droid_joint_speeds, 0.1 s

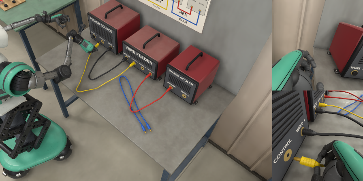R joints 66 9 -44 64 -4 -101 137, 702 -188 34, 58 0 -81, -16 -98 -11, 1, tips 17 35 106, 19 56 108, 6 45 63, -10 43 56, -22 42 51. L joints 72 38 -60 72 85 -26 38, 732 107 113, 21 -79 -57, -98 -14 -16, 25, tips 16 -19 107, 17 -74 108, 6 -44 75, -10 -40 66, -22 -39 60. Torso joints 198. Base. Camera -339 -1256 1398, 51 34 -79, 57 -82 2

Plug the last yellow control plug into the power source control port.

[0.12, -0.09, 0.02, -0.32, -0.01, 0.17, -0.02, 1.00, 0.000, 0.000, 0.000, 0.000, 0.000, 0.000, 0.000, 0.000, 0.000, 0.000, 0.000, 0.000, 0.000, 0.000, 0.000, 0.00, 0.00, 0.00, 0.01, 0.00, 0.00, 0.00, 0.75, 0.000, 0.000, 0.000, 0.000, 0.000, 0.000, 0.000, 0.000, 0.000, 0.000, 0.000, 0.000, 0.000, 0.000, 0.000, 0.000, 0.000, 0.000, 0.00]
